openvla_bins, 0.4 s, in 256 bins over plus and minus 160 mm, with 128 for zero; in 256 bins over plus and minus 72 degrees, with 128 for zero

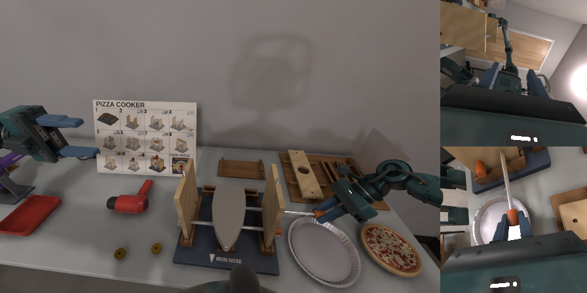R 293 202 503, -65 64 41, 9 -47 88, 21. L -272 -16 339, 99 7 -8, 1 -79 -62, 60. Base. Camera 1297, 0 -79 -61

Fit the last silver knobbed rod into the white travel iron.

75 125 133 128 128 128 0 128 128 128 128 128 128 139 128 128 128
